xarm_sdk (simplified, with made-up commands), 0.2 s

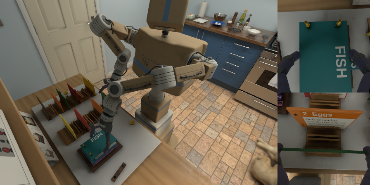R 377 -129 107, 53 0 -85, 0 -100 0, 126, tips 0 -87 138, 0 86 139. L 593 83 99, 47 0 -88, 0 -100 0, 98, tips 0 58 146, 0 -56 147. Base. Camera 743 479 786, -55 -50 -67, -70 72 4
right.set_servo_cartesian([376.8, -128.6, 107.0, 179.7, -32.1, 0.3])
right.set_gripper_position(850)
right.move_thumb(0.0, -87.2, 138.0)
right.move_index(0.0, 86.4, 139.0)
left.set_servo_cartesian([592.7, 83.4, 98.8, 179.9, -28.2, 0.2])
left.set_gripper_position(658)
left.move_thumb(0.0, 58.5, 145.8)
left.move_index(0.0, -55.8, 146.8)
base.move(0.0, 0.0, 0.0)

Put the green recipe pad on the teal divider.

right.set_servo_cartesian([376.7, -128.9, 106.7, 179.7, -32.0, 0.3])
right.move_thumb(0.0, -86.2, 138.1)
right.move_index(0.0, 82.4, 141.0)
left.set_servo_cartesian([592.2, 82.8, 79.3, 179.9, -28.3, 0.2])
left.set_gripper_position(557)
left.move_thumb(0.0, 52.2, 146.4)
left.move_index(0.0, -45.5, 147.0)
base.move(0.0, 0.1, 0.0)
